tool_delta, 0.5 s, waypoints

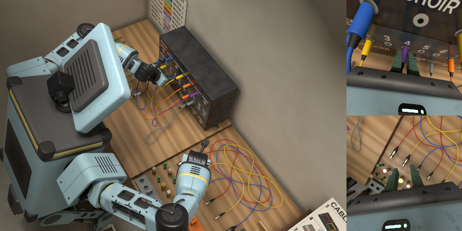R 159 1343 617, 7 93 37, 97 1 -23, 30. L 55 1384 1112, 62 67 40, 54 1 -84, 13. Base. Camera 1519, 4 84 54, 100 -5 0

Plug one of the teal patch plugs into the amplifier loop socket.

R500500500 L501499486501501500516 B500500500
